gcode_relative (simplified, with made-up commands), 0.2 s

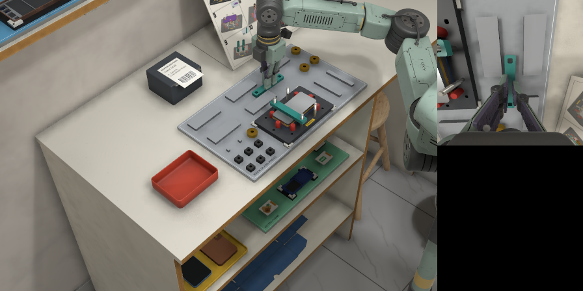R 757 -54 887, 0 0 -100, 100 -6 0, 7. Base. Camera -127 984 2080, 50 -46 -73, -72 -69 -5

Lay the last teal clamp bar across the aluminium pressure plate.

G91 G1 X0.7 Y-7.7 Z0.0 A0.0 B0.0 C0.0 S8.4
